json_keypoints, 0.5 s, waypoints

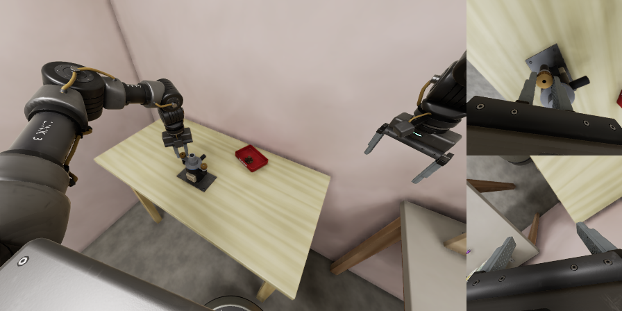R 558 -282 331, 0 0 -100, 64 77 0, 110. L 595 410 125, 0 0 -100, 57 -82 0, 27. Base. Camera 127 24 676, 68 21 -71, 30 -95 0
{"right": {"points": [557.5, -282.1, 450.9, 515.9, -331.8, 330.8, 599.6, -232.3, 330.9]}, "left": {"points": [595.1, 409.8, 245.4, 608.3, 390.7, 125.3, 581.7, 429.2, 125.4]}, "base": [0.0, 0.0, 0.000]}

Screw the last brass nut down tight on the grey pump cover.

{"right": {"points": [558.0, -281.8, 450.7, 516.3, -331.5, 330.6, 600.0, -232.0, 330.7]}, "left": {"points": [595.1, 410.3, 244.1, 583.8, 395.7, 124.1, 606.4, 425.0, 124.1]}, "base": [0.1, 0.0, 0.000]}
